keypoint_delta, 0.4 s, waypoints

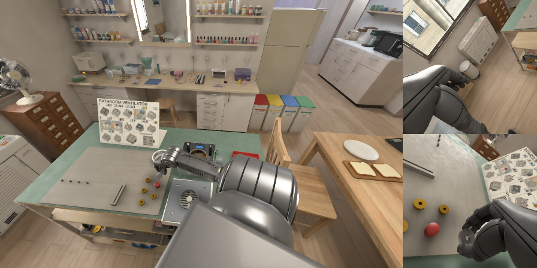R -195 649 441, 1 100 1, -79 0 61, 21, tips 12 22 104, 20 54 105, 5 56 105, -9 36 47, -18 35 43. L -486 336 -297, 0 100 0, 89 0 -46, 81, tips 13 10 103, 18 -89 104, 3 -90 105, -11 -90 102, -24 -88 86. Base. Head -62 42. Camera 756, 0 67 74, 100 0 0

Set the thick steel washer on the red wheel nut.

R465535474487500510509499490t502520493i499491498m500489496r500499500l500500500 L500500500500500500500500500 B500500500 E501500
